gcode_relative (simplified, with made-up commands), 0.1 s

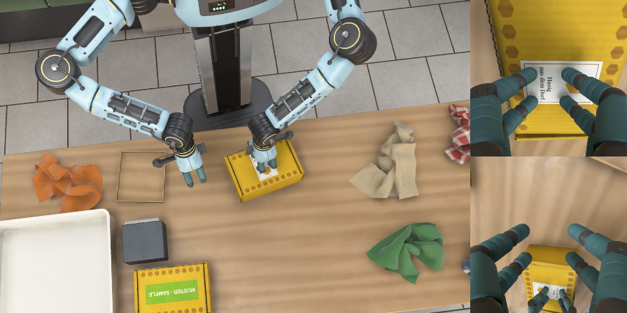R 456 -227 162, 21 2 -98, -97 -8 -21, 40, tips 19 -28 131, 19 28 131, -19 28 131, -19 -28 131. L 444 -19 84, 4 0 -100, 100 8 4, 25, tips 19 21 131, 19 -20 131, -19 -20 131, -19 21 131. Base. Camera 863 -200 1411, -32 7 -94, 27 96 -2

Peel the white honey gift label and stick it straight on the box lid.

T1 G91 G1 X0.3 Y-0.2 Z-0.2 A0.0 B0.0 C0.0 S39.5
T2 G91 G1 X0.2 Y9.2 Z13.9 A0.0 B-0.7 C0.0 S41.9
T2 M100 (thumb) 0.0 2.3 0.1
T2 M100 (index) 0.0 -2.9 0.0
T2 M100 (middle) 0.0 -1.1 0.0
T2 M100 (ring) 0.0 2.3 0.0
